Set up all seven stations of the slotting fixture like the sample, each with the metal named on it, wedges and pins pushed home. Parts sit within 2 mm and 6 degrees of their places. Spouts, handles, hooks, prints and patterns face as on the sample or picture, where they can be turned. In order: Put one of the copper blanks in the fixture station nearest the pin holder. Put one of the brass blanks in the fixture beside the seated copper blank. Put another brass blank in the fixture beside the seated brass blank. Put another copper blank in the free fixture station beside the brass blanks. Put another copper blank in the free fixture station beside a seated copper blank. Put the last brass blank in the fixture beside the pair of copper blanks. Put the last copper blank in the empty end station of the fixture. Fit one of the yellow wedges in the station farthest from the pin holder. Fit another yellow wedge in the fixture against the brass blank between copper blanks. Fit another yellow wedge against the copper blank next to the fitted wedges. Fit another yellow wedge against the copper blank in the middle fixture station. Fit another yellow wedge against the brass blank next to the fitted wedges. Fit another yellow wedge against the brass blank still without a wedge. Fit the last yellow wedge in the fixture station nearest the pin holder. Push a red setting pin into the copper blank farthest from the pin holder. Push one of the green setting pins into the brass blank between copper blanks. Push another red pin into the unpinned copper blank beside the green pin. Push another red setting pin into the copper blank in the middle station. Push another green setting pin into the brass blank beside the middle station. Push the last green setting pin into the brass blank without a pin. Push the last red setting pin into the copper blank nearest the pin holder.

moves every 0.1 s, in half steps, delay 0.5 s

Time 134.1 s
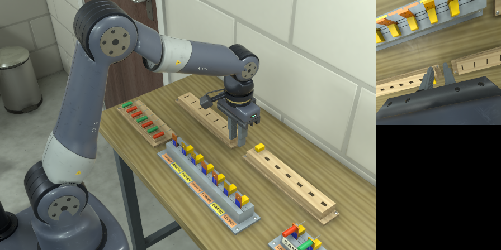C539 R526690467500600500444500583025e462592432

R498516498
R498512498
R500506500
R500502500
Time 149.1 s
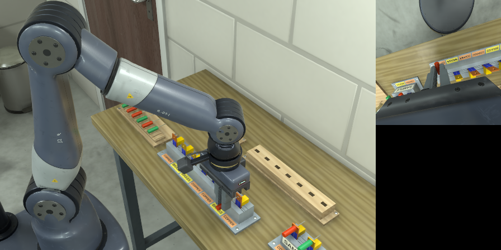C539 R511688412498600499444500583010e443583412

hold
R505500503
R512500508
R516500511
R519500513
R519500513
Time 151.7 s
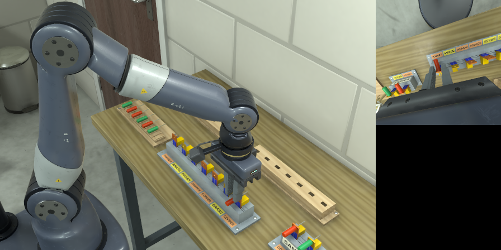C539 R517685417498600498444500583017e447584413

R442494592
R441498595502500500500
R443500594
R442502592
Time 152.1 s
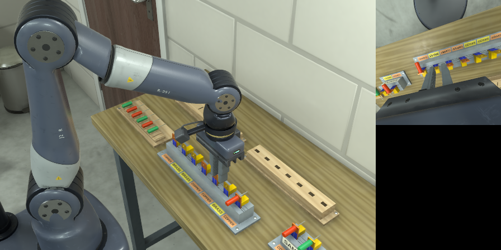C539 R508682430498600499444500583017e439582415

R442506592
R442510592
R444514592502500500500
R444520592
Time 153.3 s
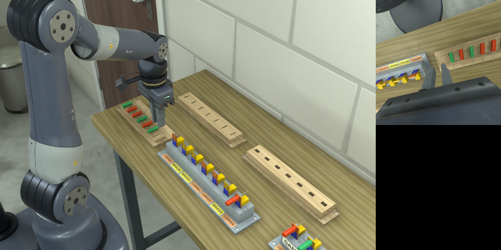C539 R471689489500600499444501583017e434583428

R500518498
R500512498
R500506498
hold
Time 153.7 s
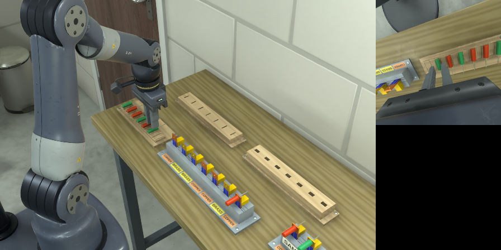C539 R467697496500600499444501583017e437585437

hold
hold
R502498500500500500483
hold
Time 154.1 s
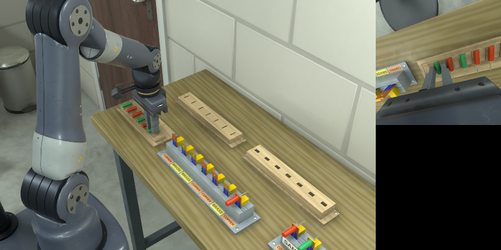C539 R466701496500600500444501583017e438586440

R500500498
hold
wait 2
R500494498
R500484498
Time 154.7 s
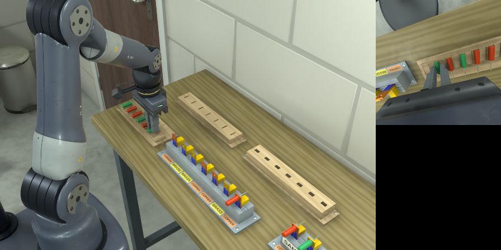C539 R467701496500600500444501583011e438586440

R500472492
R503466481
R507464462
R513462439
R517460419
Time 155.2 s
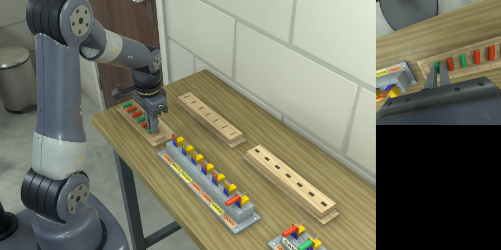C539 R467701496500600499444501583010e438586440

R523460406
R526466403498500502500
R529472405
R533478406
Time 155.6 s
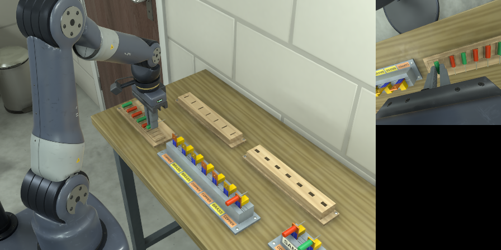C539 R467694492500600500444500583010e435584433

R539486405
R542494409
R546498410
R550502411
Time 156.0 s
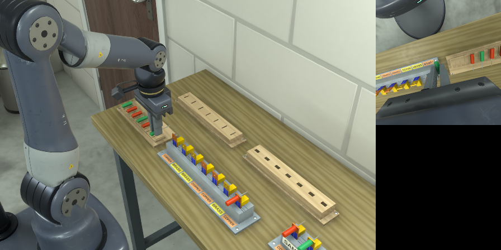C539 R472686473499600500444499583010e429581418

R553506413
R555510416496500501500
R560510417
R559512426
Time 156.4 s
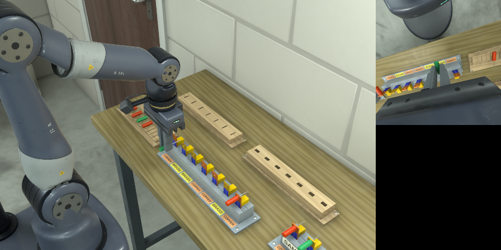C539 R480683454499600500444499583010e423581411

R553512437
R542512455
R529512470
R515510485
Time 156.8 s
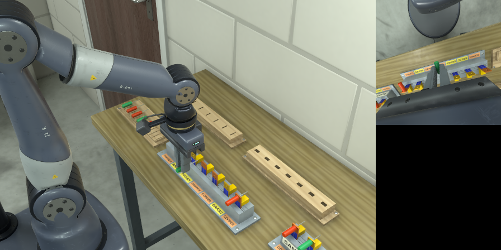C539 R491684435498600500444499583010e425581412

R507508495
hold
R500502500
hold
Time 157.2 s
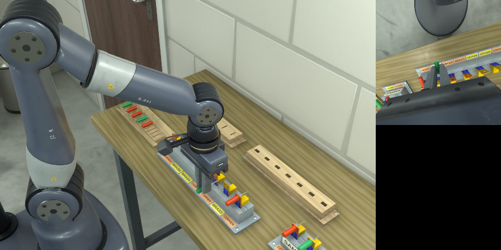C539 R502686422498600499444500583010e434581413

hold
R500500500
R505500503
R507500505
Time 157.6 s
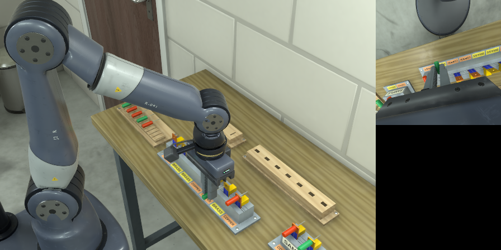C539 R504688420498600499444500583010e437582413

R509500506
R511498506
R509498506
R509498504
R502500502
hold
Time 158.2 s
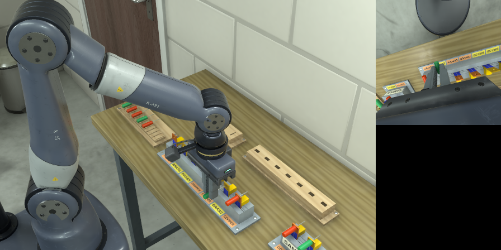C539 R505688421498600498444500583010e438582413

hold
R507500505
R514500508
R518500511
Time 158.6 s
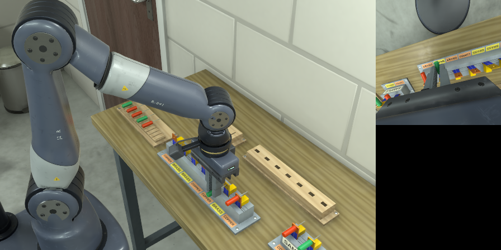C539 R507688422498600498444500583010e439582414

R519500513
R519500513
R517500513
R509500506
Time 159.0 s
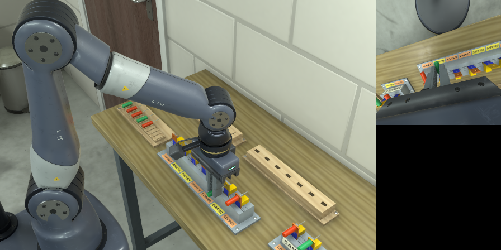C539 R507688422498600499444500583010e440582414

R507500505
R505500503
R502500502
hold
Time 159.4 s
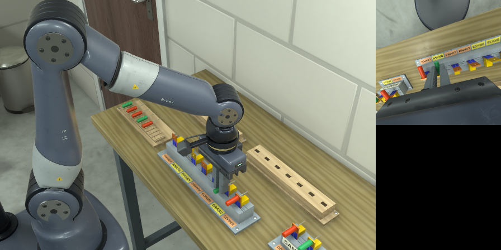C539 R511688425498600498444500583010e444583415

hold
R502500502502500500510
R502500502502500500507
hold
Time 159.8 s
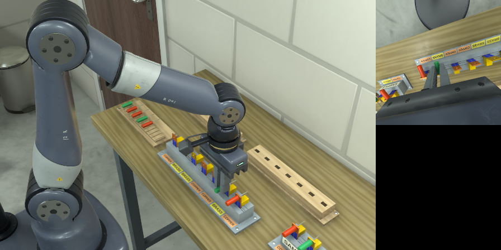C539 R511688425497600498444500583010e444583415

hold
R500494500
R498484500
R495478505
R490478514
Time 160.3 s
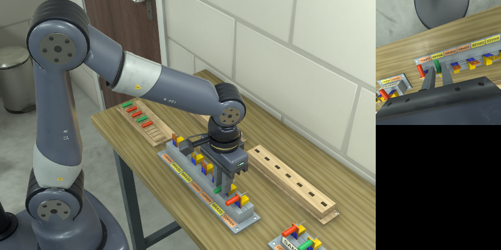C539 R512689425497600499444500583020e444583415

R478482533
R462486558
R442486590
R434486602504498499500
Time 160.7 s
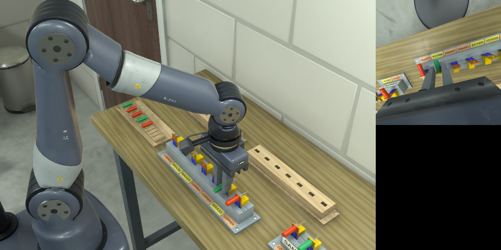C539 R512687426497600499444500583018e443583415

R442494590
R445498588
R443502588
R442504590
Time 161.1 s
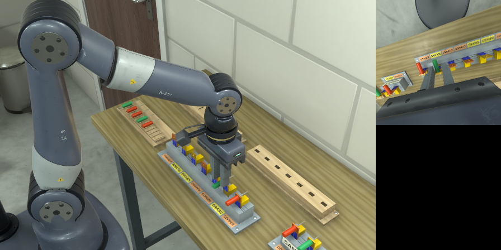C539 R509684430498600498445501583017e439582415

R444506590
R444510590
R444514590502500500500
R444518590
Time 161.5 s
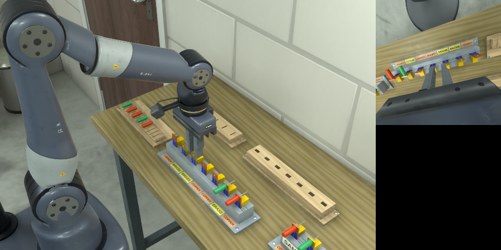C539 R495682451499600498444501583017e432581417

R443524588
R444528590
R449530583
R455532572502500500500
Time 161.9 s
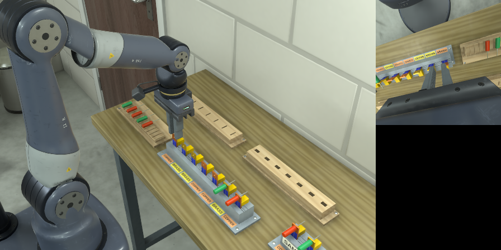C539 R483683470499600498444501583017e432581420

R465534553
R476532535
R487530519
R495528505
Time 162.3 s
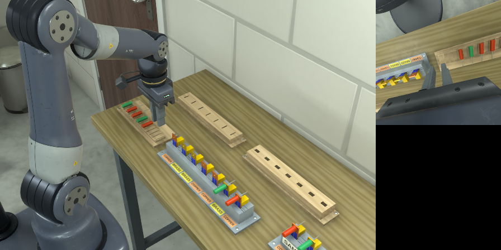C539 R471688489500600499444501583017e434583430

R500524500
R502518498
R500512498
R500504498
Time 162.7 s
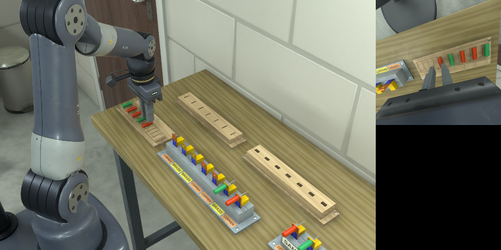C539 R463695501500600499444501583017e436586440

hold
hold
hold
R500500498502500500483
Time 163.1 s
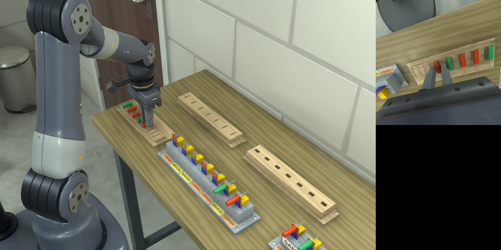C539 R462701502500600499444501583017e437587443

hold
R502498498500500500500
hold
hold
R500488498
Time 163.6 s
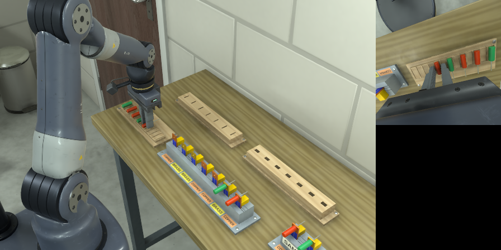C539 R462701502500600500444500583017e437588444

R499478496
R502470487
R505468471
R510464443
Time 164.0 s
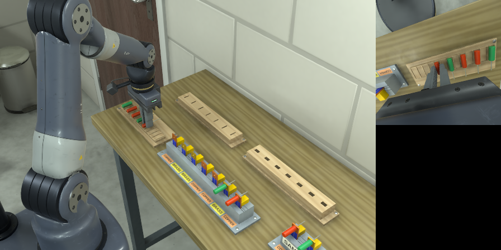C539 R462701502500600500444500583010e437587444

R515464418
R521464404498500502500
R527466395
R533472396
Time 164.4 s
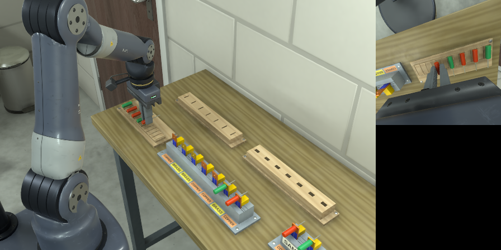C539 R463697500500600500444500583010e436586441

R537476395
R541482396
R546490400
R553498402
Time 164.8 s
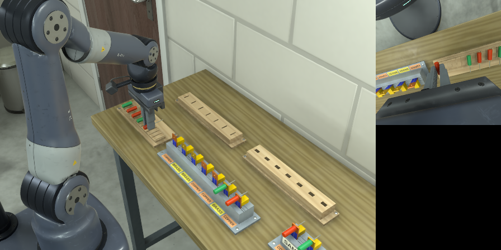C539 R466689483499600500444499583010e432582426

R557502404496500501500
R562504407
R565508412
R561510425
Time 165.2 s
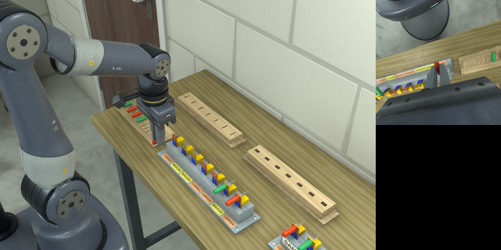C539 R473685463499600500444499583010e424581413

R554512439
R539510458
R524510475498500500500
R512508488
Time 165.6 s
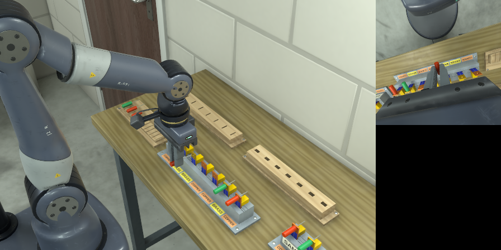C539 R485685443498600499444499583010e424581412

R506508497
R500504500
hold
hold
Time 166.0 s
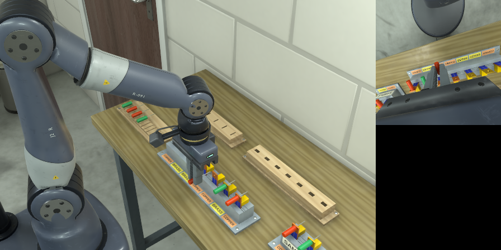C539 R497687430498600499444500583010e430581414

hold
R502500500
R502500502
R507500505
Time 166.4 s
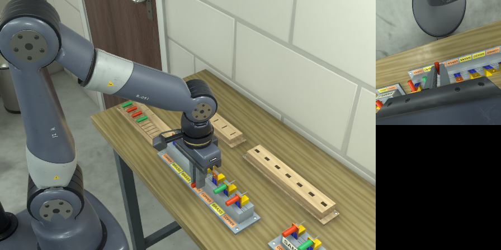C539 R498688429498600498444500583010e433581414

R509500506
R509500506
R509500506
hold
hold
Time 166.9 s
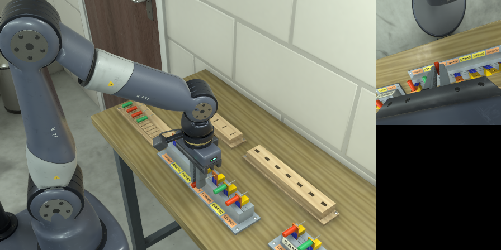C539 R498688429498600498444500583010e433581414

hold
R507500503
R514500508
R518502511
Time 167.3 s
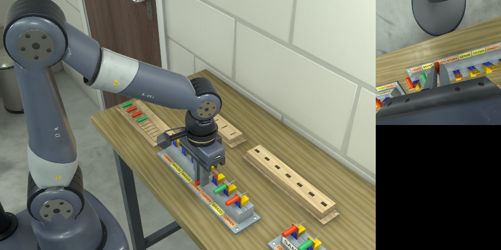C539 R500689431498600498444500583010e435581415

R519502513
R519500513
R519500513
hold
R507500505
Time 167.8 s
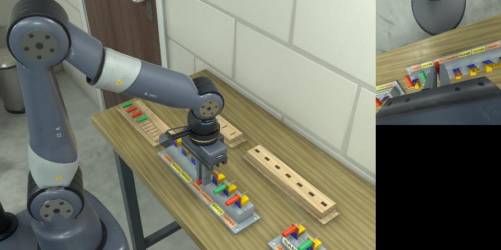C539 R501689431498600498444500583010e437582415

R505500503
R502500502
hold
hold
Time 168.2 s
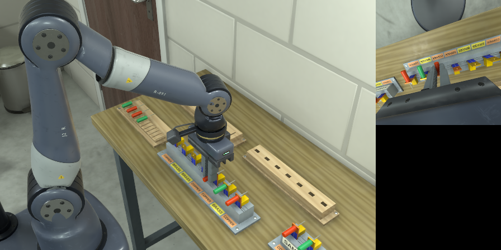C539 R505689434497600498444500583010e440582416

R502500502502500500510
R502500502502500500507
hold
hold
